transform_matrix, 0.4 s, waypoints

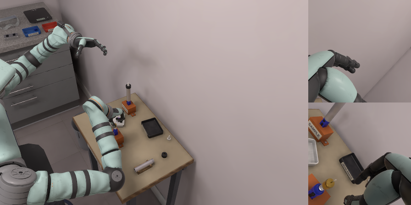R 517 -19 974, 5 -4 -100, 99 13 5, 13, tips 13 21 105, 13 58 105, 5 37 62. L 470 75 1316, -31 -95 -4, -95 31 -3, 81, tips 13 10 103, 18 -89 104, 3 -89 105. Base. Camera 173 -765 1905, 42 58 -70, 84 -55 5
right matrix: -0.128 0.990 0.054 0.517 0.991 0.131 -0.042 -0.019 -0.049 0.048 -0.998 0.974; gripper: 0.013; thumb: 0.013 0.021 0.105; index: 0.013 0.058 0.105; middle: 0.005 0.037 0.062
left matrix: -0.040 -0.950 -0.311 0.470 -0.033 0.312 -0.949 0.075 0.999 -0.028 -0.044 1.316; gripper: 0.081; thumb: 0.013 0.010 0.103; index: 0.018 -0.089 0.104; middle: 0.003 -0.089 0.105
base: 0.000 0.000 0.000

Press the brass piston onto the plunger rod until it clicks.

right matrix: -0.508 0.846 0.164 0.524 0.847 0.525 -0.083 -0.078 -0.157 0.097 -0.983 0.973; gripper: 0.014; thumb: 0.013 0.022 0.105
left matrix: -0.041 -0.950 -0.311 0.470 -0.035 0.312 -0.949 0.074 0.999 -0.028 -0.046 1.316
